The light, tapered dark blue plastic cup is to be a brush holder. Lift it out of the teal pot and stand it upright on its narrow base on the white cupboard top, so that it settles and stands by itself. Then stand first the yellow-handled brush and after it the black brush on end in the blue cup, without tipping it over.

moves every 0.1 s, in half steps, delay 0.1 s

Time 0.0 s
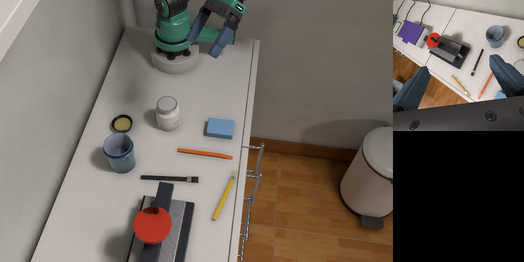C553 R501627397449566445451529582076

hold
R488514500506498501500
R471536498515494501500
R450560496523488501500
R432584496531484502500
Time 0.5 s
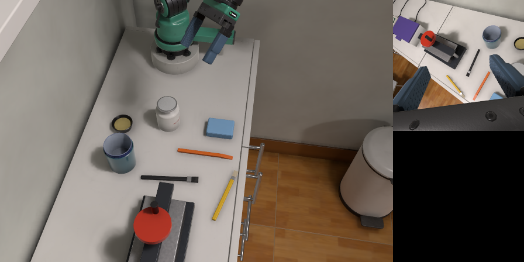C553 R497632396450569448448524582076

R420598496533482499500
R413604496532480497500
R413604494527478494500
R411606494523478493500
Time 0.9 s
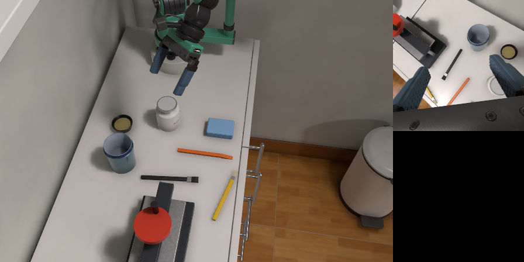C553 R480653395457580459437506578076

R417600493517478494500
R421594494512478498500
R434578495508482498500
R448560496504486499500
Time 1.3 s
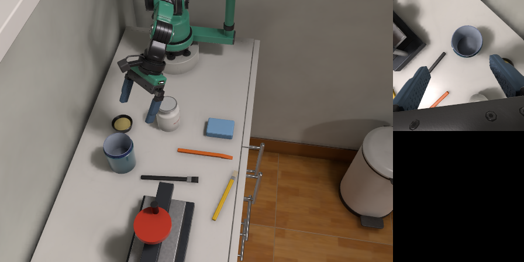C553 R463673394466586462426500567076

R471534496502492500500
R487516499500496500500
hold
hold
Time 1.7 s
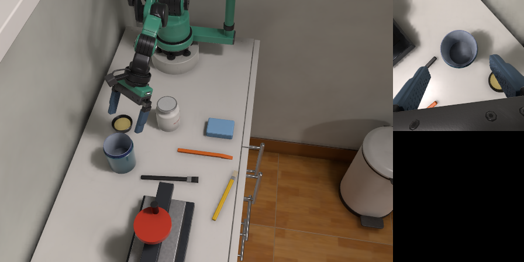C553 R457680393468586461423500563076

R500502498502500500500
R494514493507500494500
R487532486512502489500
R482548481518500486500
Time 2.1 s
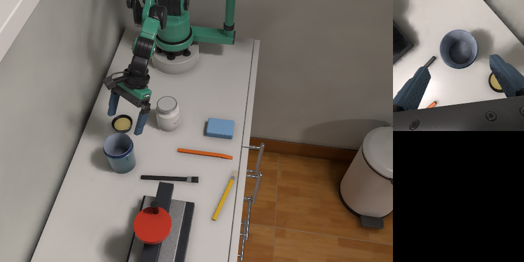C553 R456683392471589465423500564076

R481556479519500484500
R484552481516500487500
R487540486511500492500
R494522493505500495500
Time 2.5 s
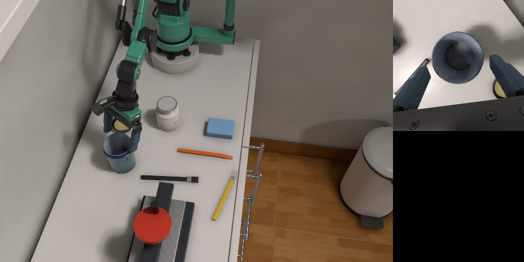C553 R453693388479594475423500564076

hold
hold
R500500500500500500497
hold
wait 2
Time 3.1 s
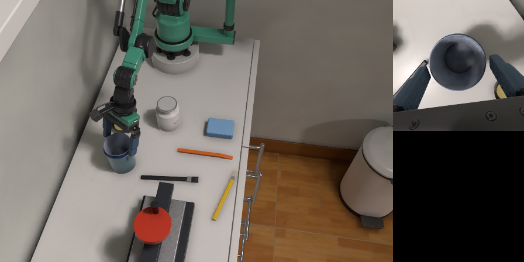C553 R452695388481595476423500564076

hold
R500500500500500500497
hold
R500500500500500500497
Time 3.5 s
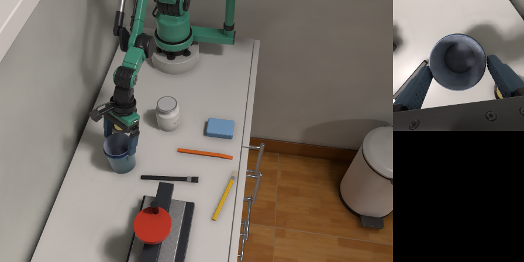C553 R452695388481595476423500564070

hold
R500500500500500500497
hold
R500500500
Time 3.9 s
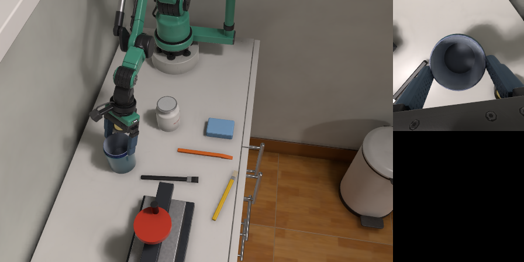C553 R452694388481595477423500564066

R500500500498500502500
R498500500488500511500
R498500498479500517500
R498502498474500522500
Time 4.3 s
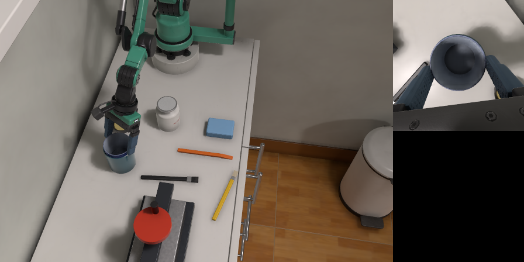C553 R452694388475592469423500564066

R500502498472500524500
R498502498472500524500
R498500498476500521500
R500496498
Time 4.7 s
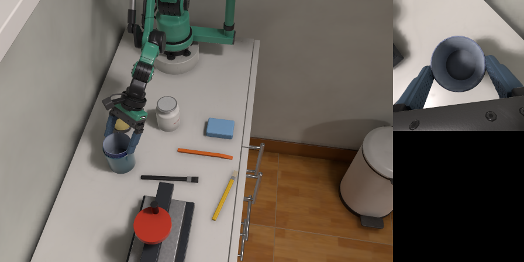C553 R452694387462581455423500564066

R500490498500500500500
R500486500507500494500
R500484500507500494500
R500488500
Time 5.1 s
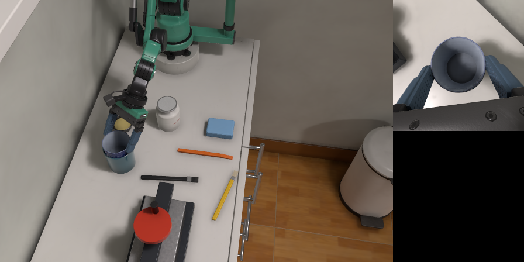C553 R452691387462581454423500564065

R500496500
hold
hold
R500476500
R500450498
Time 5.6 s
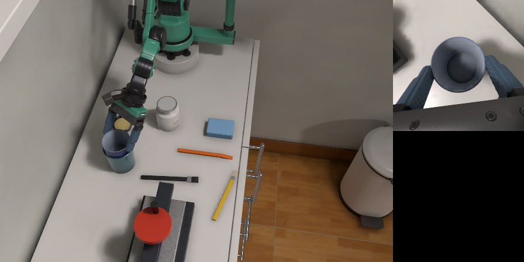C553 R452690387462581455423500564065

R499430486
R497428466500498498500
R495456436500496498500
R494492411498494498500
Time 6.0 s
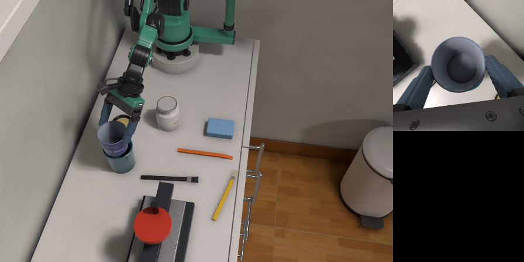C553 R452677382464581455422500563065

R493514399498494500500
R494526401498496500500
R495548417500496500500
R497572437
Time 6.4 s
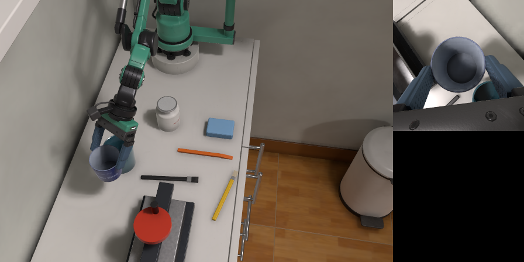C553 R450679365465581453420501561065

R497584468498498498500
R500582488
R500564498
R500542500
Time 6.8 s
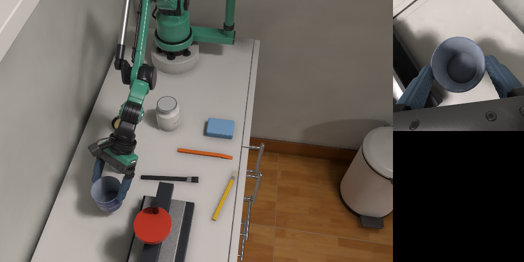C553 R450695356466581452420502559065

R500522500
hold
hold
hold
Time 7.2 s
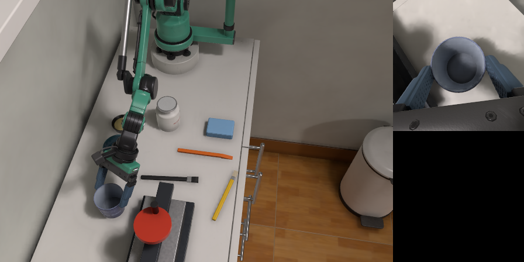C553 R450701356466581452420502559065

R500500500500500500511
hold
hold
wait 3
R503484505
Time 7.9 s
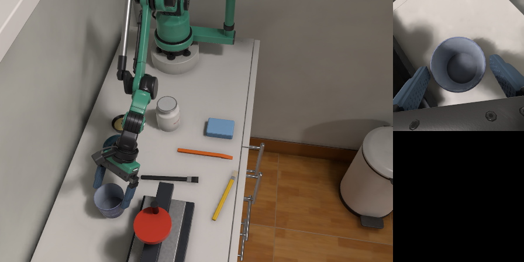C553 R450701356466581452420502559076

R508458511
R527442531502500500500
R555446560
R587464576504498499500
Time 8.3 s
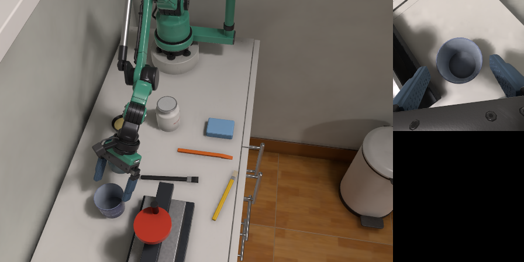C553 R452694359467581452420502559076

R612486575504496499500
R627506559504492499460
R638518543504486499460
R643524528502484500460
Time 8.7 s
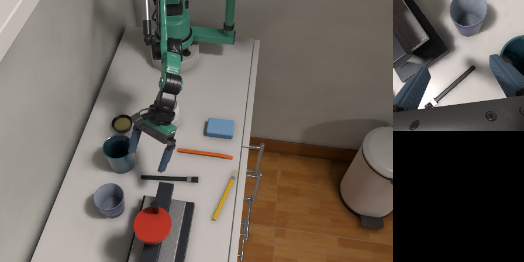C553 R474689374468582453418501557076

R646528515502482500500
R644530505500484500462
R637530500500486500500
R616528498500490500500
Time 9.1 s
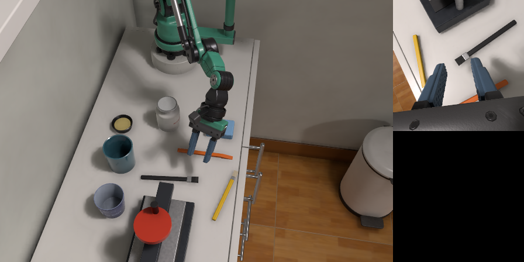C553 R503695378473583450412500547026

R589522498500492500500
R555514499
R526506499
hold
